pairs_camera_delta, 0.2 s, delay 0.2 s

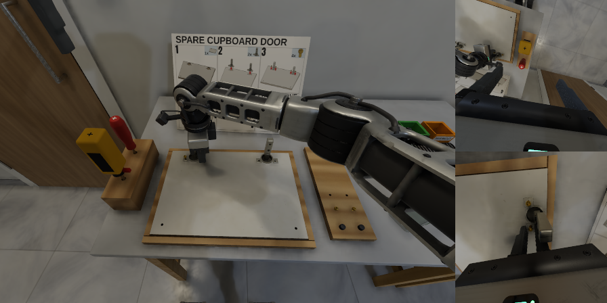R -75 12 562, 0 65 76, -13 -76 64, 16. L -287 -151 265, 0 64 77, -100 0 0, 110. Base. Head 0 50. Camera 1320, 0 -64 -77

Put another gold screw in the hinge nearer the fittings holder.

R: position x=+1 y=-7 z=-11 rotation rx=+0.1 ry=+0.0 rz=+0.0 | L: position x=+0 y=+0 z=+0 | base forward=+0 left=+0 turn_left=+0.0
